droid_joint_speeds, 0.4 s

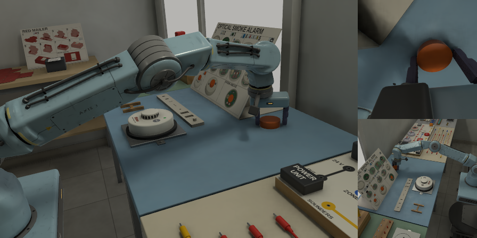R joints 5 68 33 42 -50 83 -68, 776 85 16, 7 12 -99, 86 -51 0, 66. Torso joints 440. Base. Camera 301 -621 384, 28 88 -38, 94 -34 -9

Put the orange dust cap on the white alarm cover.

[-0.01, 0.01, 0.00, -0.03, 0.00, 0.02, -0.02, 0.24, 0.000, 0.000, 0.000, 0.000]
